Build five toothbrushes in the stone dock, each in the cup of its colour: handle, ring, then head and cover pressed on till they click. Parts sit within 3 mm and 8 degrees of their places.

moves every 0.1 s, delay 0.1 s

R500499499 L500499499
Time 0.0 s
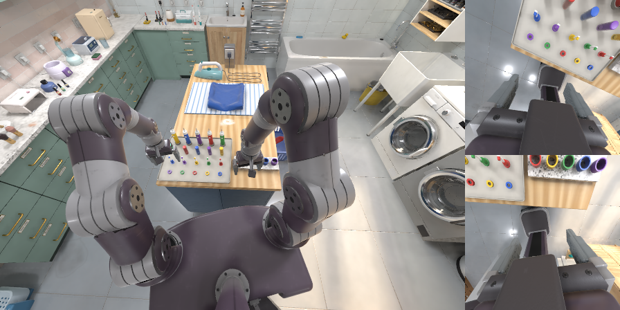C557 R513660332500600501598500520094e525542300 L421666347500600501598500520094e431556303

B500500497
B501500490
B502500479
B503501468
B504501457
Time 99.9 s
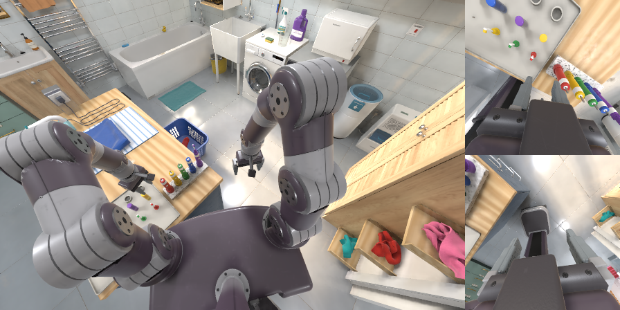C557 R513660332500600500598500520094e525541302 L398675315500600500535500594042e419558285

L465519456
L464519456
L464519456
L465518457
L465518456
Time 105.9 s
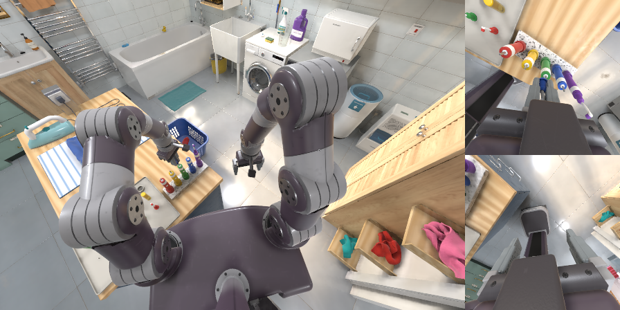C557 R513660332500600501598500520094e525541301 L430672351499600499535501594015e436563303

L525504528
L514502515
L505500505
hold
hold
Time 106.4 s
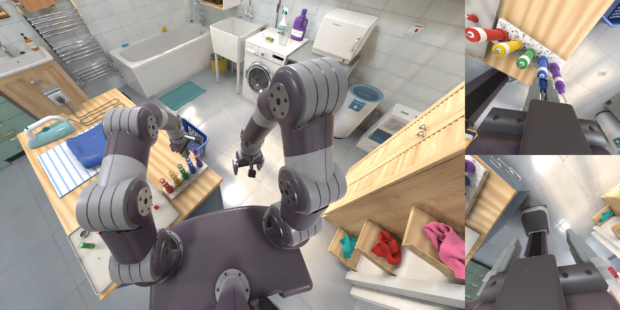C557 R513660332500600501598500520094e525541301 L439673361500600500535500594015e441569310

L500503499
L501507498
L501510498
L501511499
L500513499
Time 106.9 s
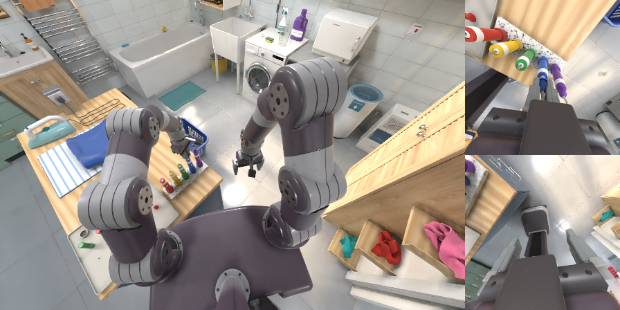C557 R513660332500600501598500520094e525541301 L439677360500600500535500594015e441570311

L500514498
L500513498
hold
hold
hold
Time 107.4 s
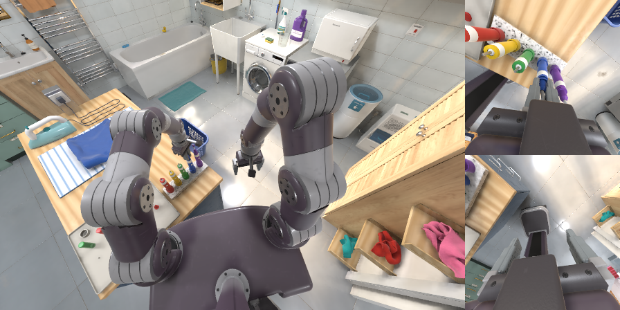C557 R513660332500600501598500520094e524541302 L439680362500600501535499594015e440573313

L499514498
L499520497
L500520497
L500513497
L499503497
L499494498
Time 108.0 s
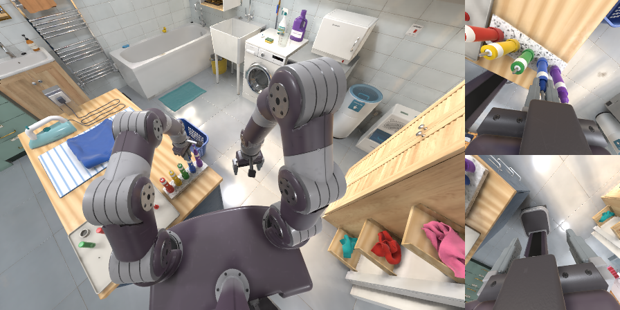C557 R513660333500600501598500520094e524541303 L439681362500600501535499594015e440574315

L500492499
hold
hold
hold
hold
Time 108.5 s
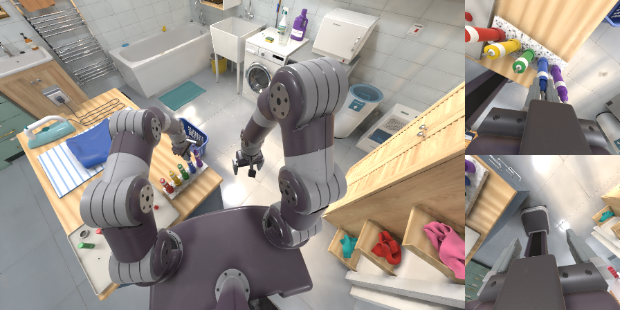C557 R513660332500600501598500520094e525540301 L439679360500600500535500594015e441572312

hold
L500503499
L500506499500500500527
L500504499
L500501499
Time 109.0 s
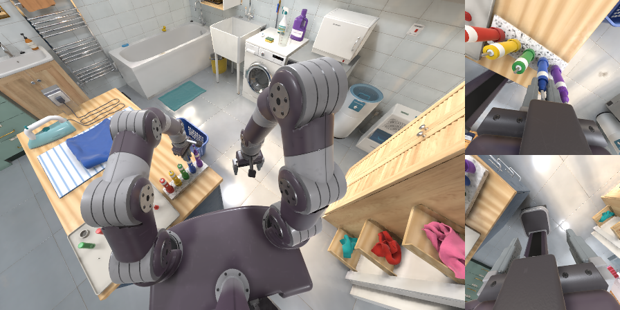C557 R513660332500600500598500520094e525541301 L439681360500600500535500594035e441573312

hold
L500497499
L500483499
L499467498
L498453496
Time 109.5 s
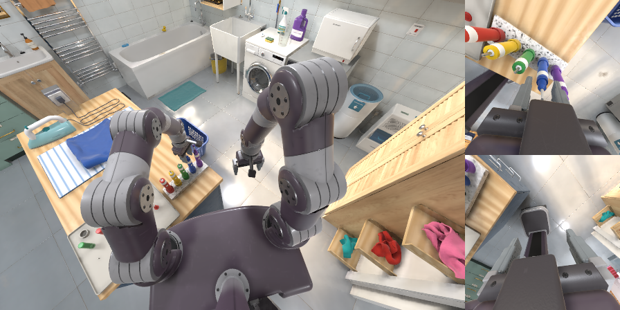C557 R513660332500600500598500520094e525541301 L439679360500600500535500594042e441572312

L495447492
L486450483
L476463471
L468483462
L464502457
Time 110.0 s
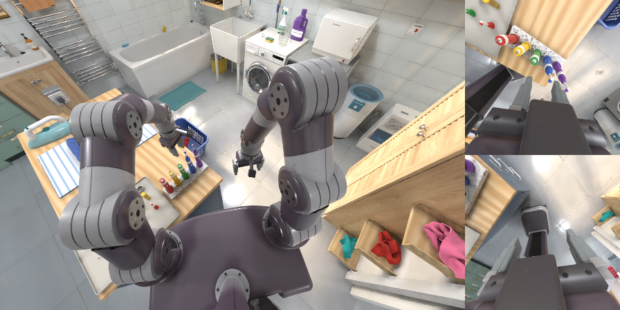C557 R513660332500600500598500520094e524541301 L433656354500600501535499594042e439556299

Re499500500 L464516457e484499481
L466523458
L467527459
L468530460
L469532461
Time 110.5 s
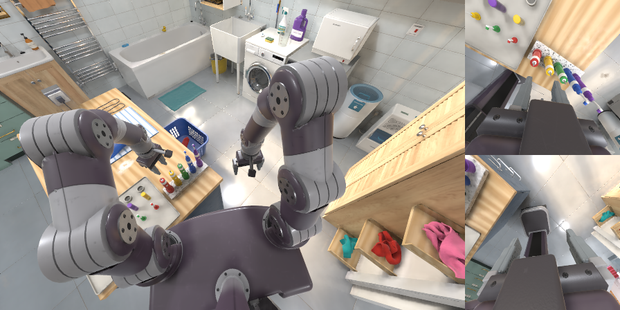C557 R513660332500600500598500520094e525540302 L415663333500600501535499594042e430554290

L470533460
L470534461
L470535461
L470535463
L471535463
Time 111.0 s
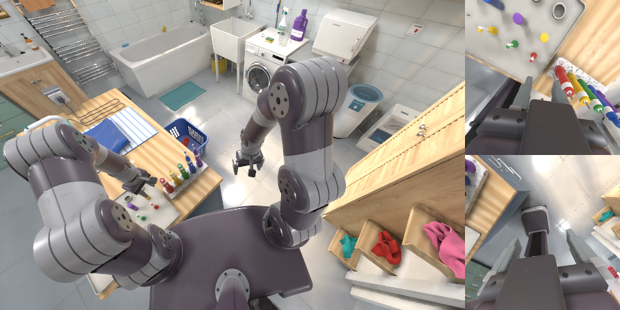C557 R513660332500600501598500520094e525540302 L398681314500600500535499594042e417562288

L471536463
L472535464500500500500
L476530469
L482522475
L491512486
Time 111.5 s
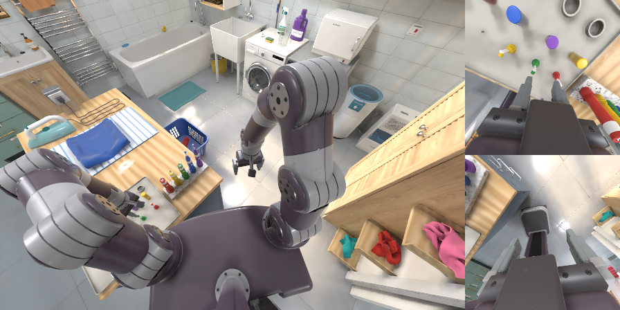C557 R513660332500600501598500520094e525540302 L383699297501600501535499594042e400576284

L498504494
hold
hold
hold
hold
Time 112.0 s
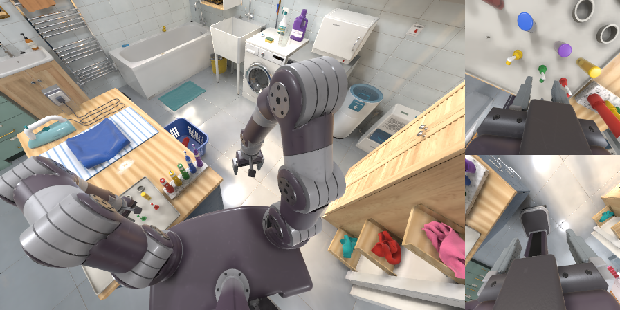C557 R513660332500600501598500520094e525540302 L380702294500600500535500594042e397579282

L501513499
L501526500
L501535500
L501536500
L501530499
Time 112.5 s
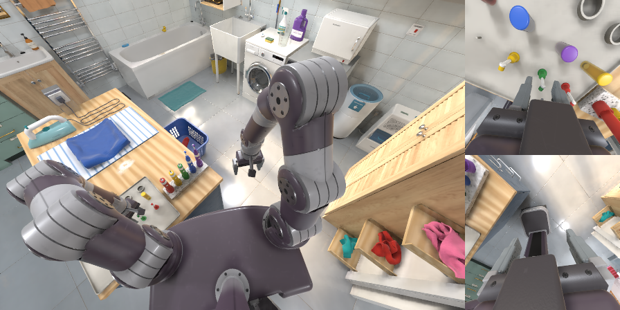C557 R513660332500600501598500520094e525540302 L380712294500600500535500594042e394587284

L501519499
L501509499
hold
L501499499
L501498499500500500460
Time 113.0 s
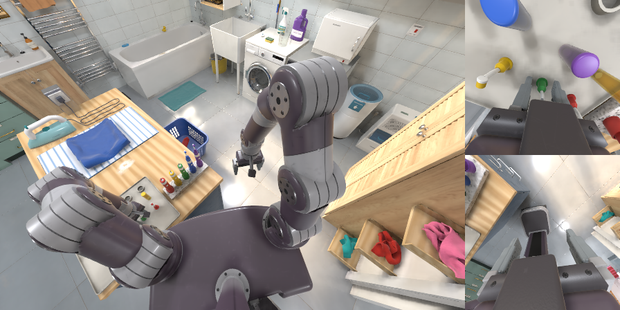C557 R513660332500600501598500520094e525540302 L380722294500600500535500594042e392596286

L501499499500500500460
L501499500500500501463
hold
L501497499500500500500
L501485499
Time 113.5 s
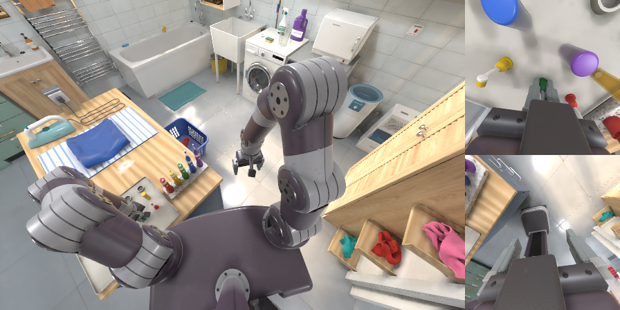C557 R513660332500600501598500520094e525540302 L381721294500600500535500594015e392596286

L501470501
L505458504
L508451507
L513450512
L517453518
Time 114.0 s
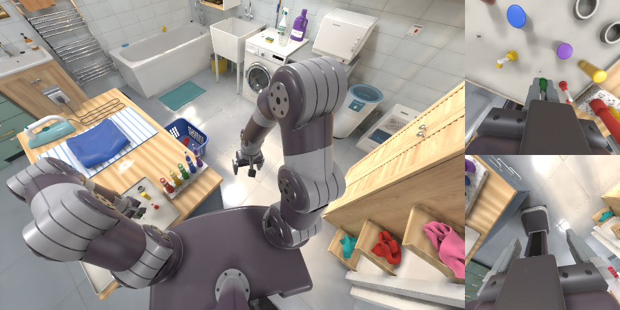C557 R513660332500600501598500520094e525540302 L382705296499600500535500594015e397581284

L522457524
L525461528
L527465531
L529469533
L531473535
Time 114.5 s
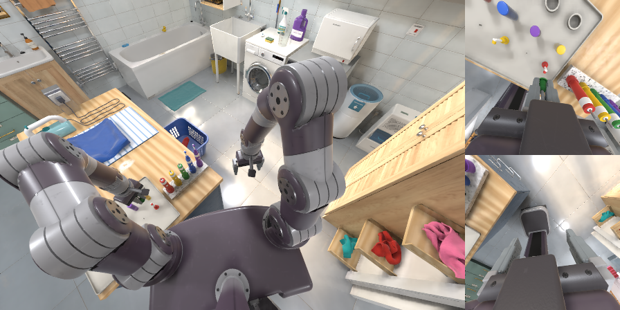C557 R513660332500600501598500520094e525540302 L393684308499600500535500594015e413564286

L533476537
L534480538
L534484538500500500500
L534488540
L535492540
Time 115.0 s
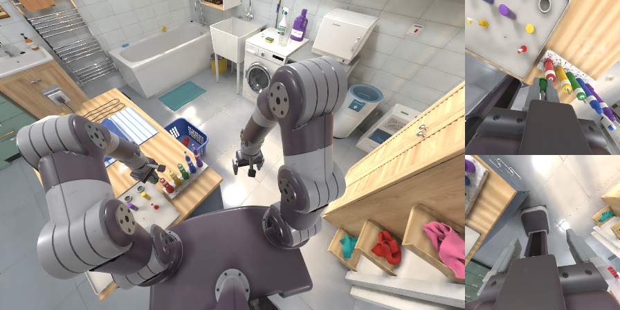C557 R513660332500600501598500520094e525540302 L409672328499600500535501594015e426558292

L536498540
L534503538
L528506531
L521507523
L512505513
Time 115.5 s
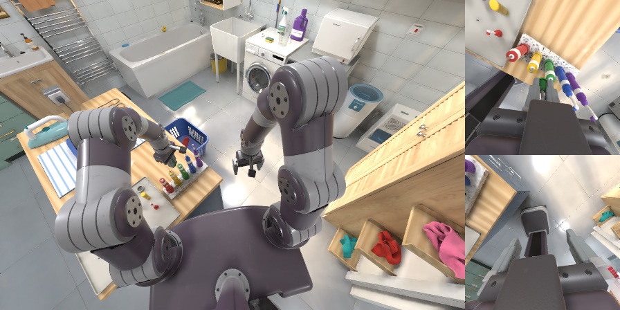C557 R513660332500600501598500520094e525540301 L426672347499600499535501594015e435563302

hold
hold
hold
hold
L500503499
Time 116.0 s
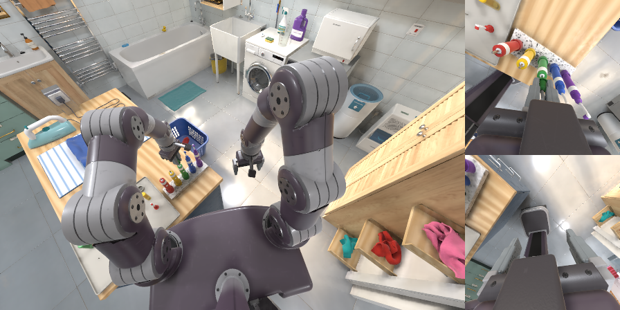C557 R513660332500600501598500520094e525540301 L430673351500600500535500594015e436565305

L500506498
L500509498
L501511499
L501514499
L500514499
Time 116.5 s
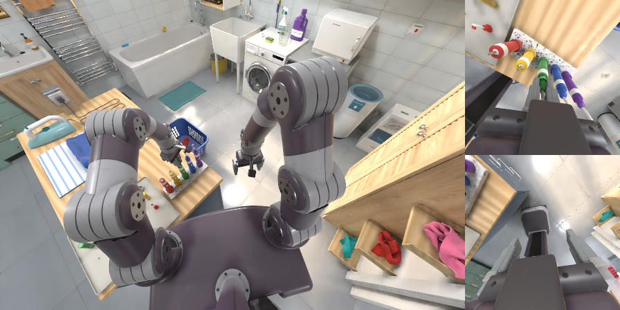C557 R513660332500600501598500520094e525540301 L429677350500600500535500594015e436567306

L500511499
hold
hold
hold
L500512498
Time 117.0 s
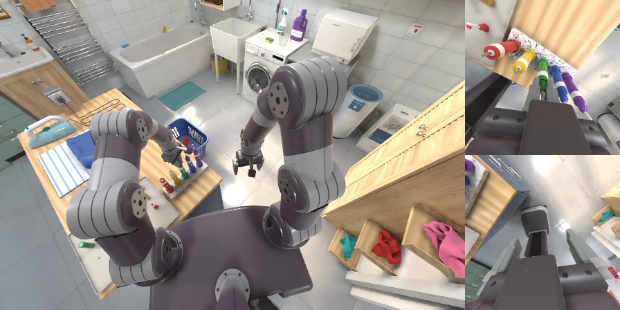C557 R513660332500600501598500520094e524540302 L429680351500600500535500594015e435569308

L500518498
L500516498
L500514497
L499504498
L499495498
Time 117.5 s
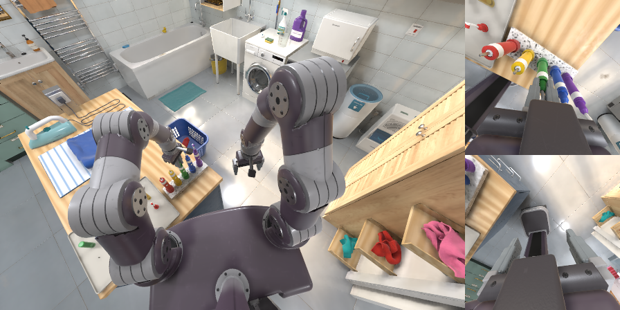C557 R513660333500600501598500520094e524541303 L429681352499600501535499594015e435570310

L499493499
hold
L501496497
hold
hold
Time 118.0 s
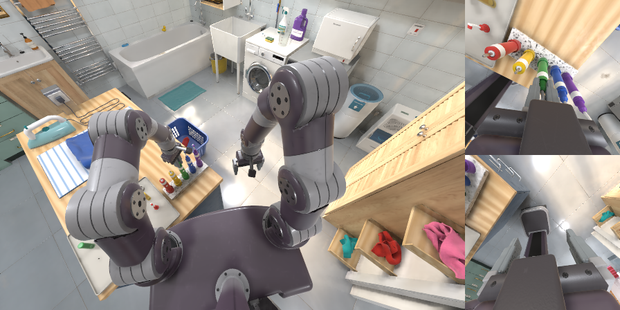C557 R513659332500600501598500520094e525540301 L429679350500600500535500594015e436568307

hold
L500503500
L500506499500500500527
L501505499
hold
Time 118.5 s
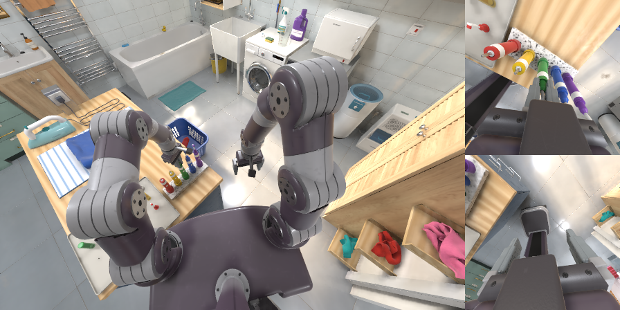C557 R513660332500600500598500520094e525540301 L429681350500600500535500594020e436569307

hold
L500496499
L500483499
L500467499
L499453498
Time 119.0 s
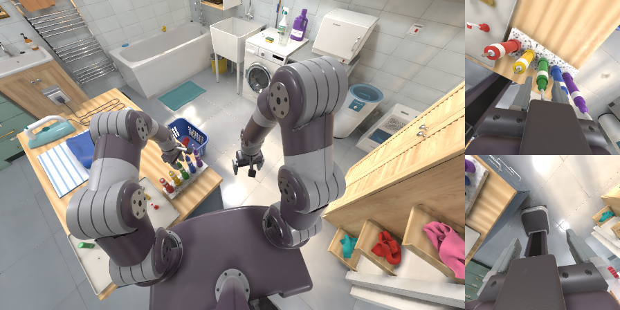C557 R513660332500600500598500520094e525540301 L430678350500600500535500594042e436568307

L496448493
L484461480
L472482467
L466502459
Re500500501 L464515457e483501482
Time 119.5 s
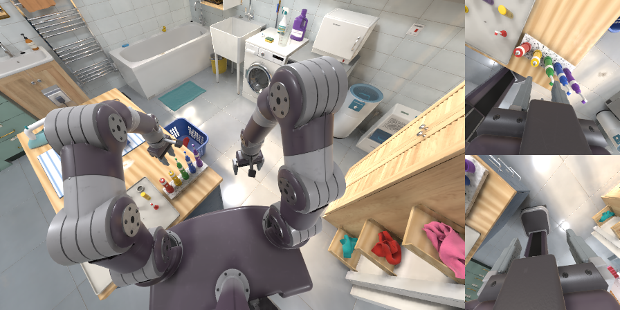C557 R513660332500600500598500520094e524540301 L423659344500600501535499594042e434554294

L465523458
L467525458
L468527458
L468528459
L467529459
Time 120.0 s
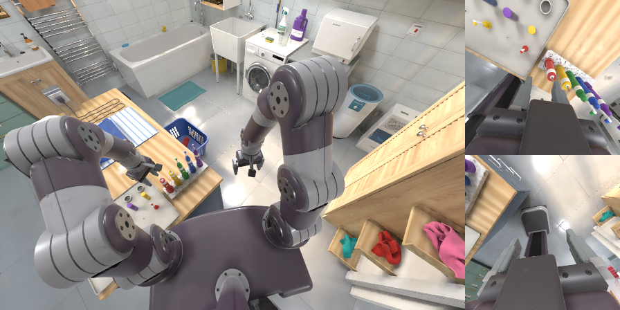C557 R513660332500600500598500520094e525540302 L405670323500600500535499594042e424557287

L467529459
L468529459
L468529459
L468529459500500500500
L469529460
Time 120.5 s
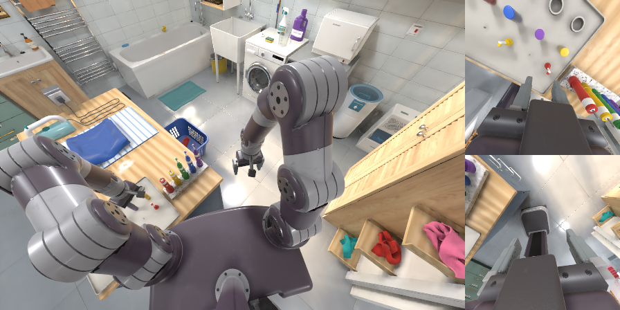C557 R513659332500600501598500520094e525540302 L387686302500600500535500594042e408565283

L467528459
L468526460
L474521465
L480516473
L489508484
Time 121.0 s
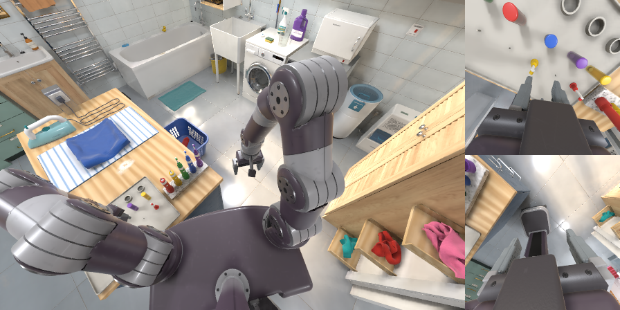C557 R513659332500600501598500520094e525540302 L371700283501600501535499594042e392578273

hold
hold
hold
hold
hold
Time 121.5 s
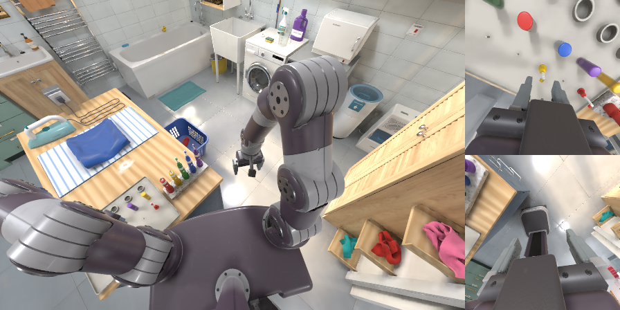C557 R513660332500600501598500520094e525540302 L367702279500600500535500594042e390580271

L500513499
L501527500
L502536500
L501536500
L502529499
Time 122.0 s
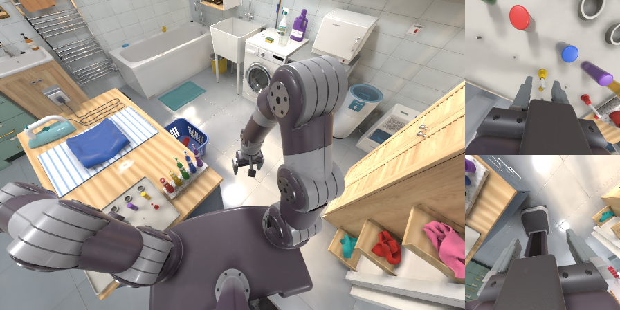C557 R513659332500600501598500520094e525540302 L367712279500600500535500594042e386588272

L502519499
L502508499
L502502499
hold
L500499499500500500460
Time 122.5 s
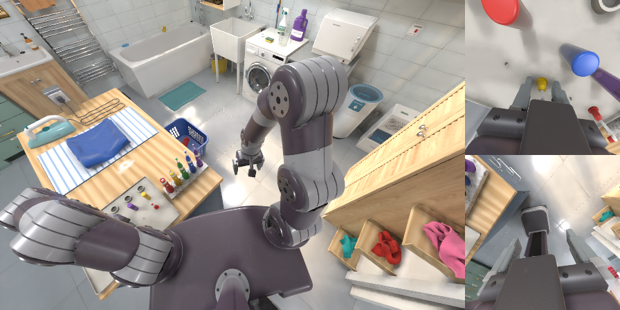C557 R514659332500600501598500520094e525540302 L368721279500600500535500594042e384597273

L500499499500500500460
L501499500500500500476
hold
L502496500
L503483501
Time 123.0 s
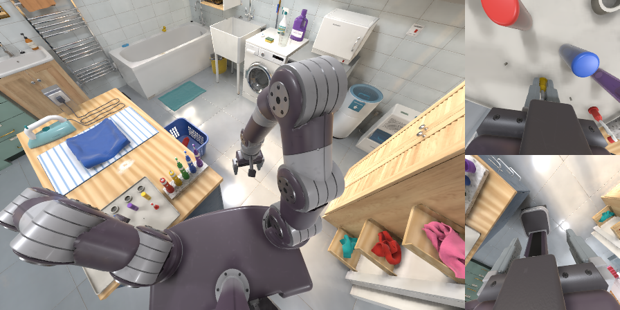C557 R513659332500600501598500520094e525540302 L367721279500600500535500594015e384597273

L505467504
L512457513
L520454522500500500500
L525455529
L528458532
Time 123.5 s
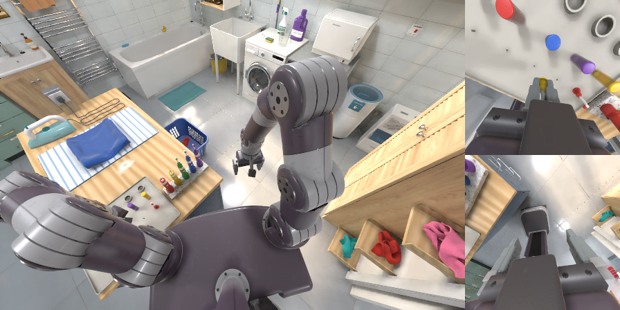C557 R514660332500600501598500520094e525540302 L373703286499600500535501594015e391582276

L530462534
L532465536
L533467538
L534468539
L535471540
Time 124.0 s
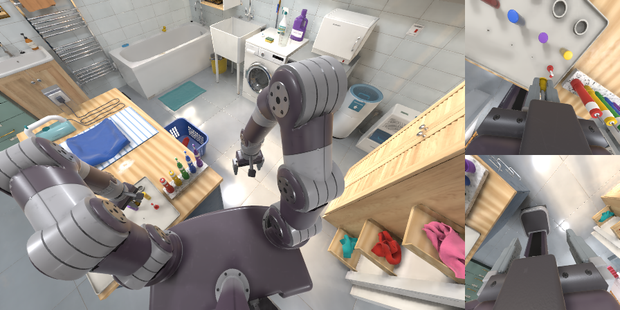C557 R513660332500600501598500520094e525540302 L389684305499600500535501594015e409565283

L535474540
L536478541
L537482543
L538488544500500500500
L538493544
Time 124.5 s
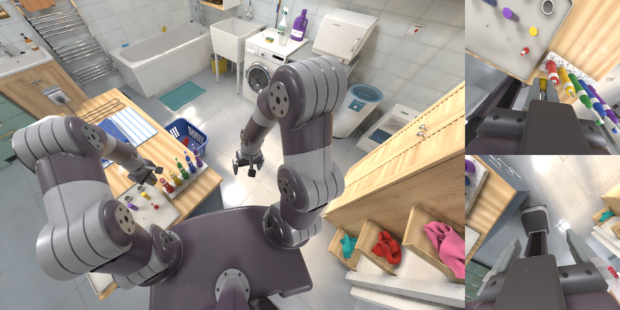C557 R513659332500600501598500520094e525540302 L408673326499600500535501594015e423558290

L532500537
L525504527
L514503515
hold
hold
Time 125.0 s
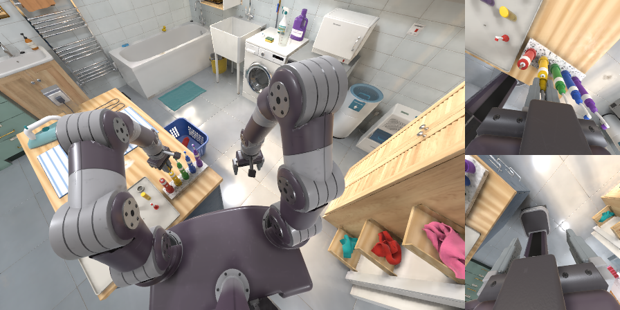C557 R513660332500600501598500520094e524540301 L420673340499600499535501594015e431562299

hold
L501503499
L501507499
L501510499
L501512499
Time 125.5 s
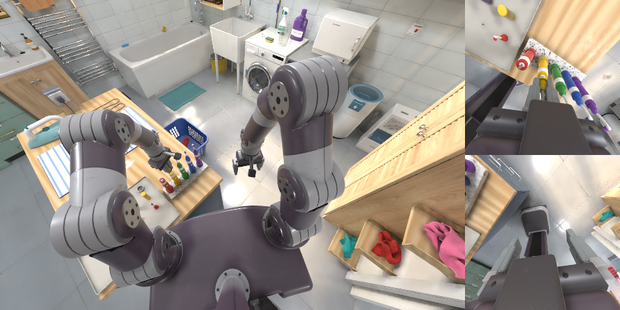C557 R513660332500600501598500520094e525540301 L420675340500600500535500594015e431563300

L501514499
L501515498
L500512498
hold
hold
